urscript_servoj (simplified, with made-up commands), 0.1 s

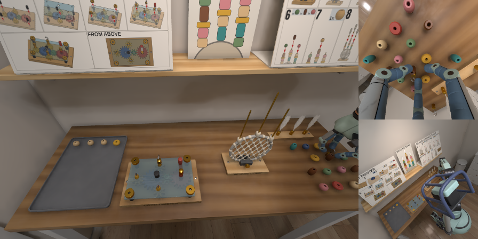R joints 44 20 81 10 69 -61, 415 -359 67, -1 -1 -100, 97 25 -1, 29, tips 0 -22 146, 20 12 147, -19 11 146. Torso joints 28. Base. Head -3 42. Camera 105 205 518, 74 -4 -67, -5 -100 0
servoj([0.7679, 0.3568, 1.4069, 0.1658, 1.2071, -1.0680])
rq_move(203)
set_thumb([0.000, -0.022, 0.146])
set_index([0.020, 0.012, 0.147])
set_middle([-0.019, 0.011, 0.146])
set_torso([0.028])
set_base([0.000, 0.000, 0.0000])
set_head([-0.0510, 0.7330])

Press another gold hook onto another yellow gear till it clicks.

servoj([0.7893, 0.4386, 1.2834, 0.1737, 1.2447, -1.1894])
rq_move(202)
set_thumb([0.000, -0.023, 0.146])
set_middle([-0.019, 0.012, 0.146])
set_base([0.000, 0.000, 0.0001])
